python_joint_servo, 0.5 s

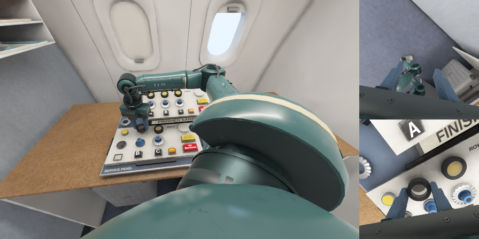R joints 81 62 -83 106 -94 90 109, 443 -299 80, 0 0 -100, -90 -43 0, 45. L joints 90 109 -70 130 -77 105 88, 239 438 196, 0 0 -100, 92 -40 0, 60. Torso joints 360. Base. Head -57 42. Camera 76 -70 475, 41 -62 -67, -83 -55 0
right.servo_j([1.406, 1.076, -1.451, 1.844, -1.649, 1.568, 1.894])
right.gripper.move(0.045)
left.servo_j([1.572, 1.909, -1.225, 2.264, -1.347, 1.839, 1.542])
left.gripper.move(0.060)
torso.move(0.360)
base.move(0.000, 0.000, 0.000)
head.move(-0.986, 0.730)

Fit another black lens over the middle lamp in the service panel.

right.servo_j([1.399, 1.070, -1.454, 1.836, -1.656, 1.559, 1.892])
right.gripper.move(0.035)
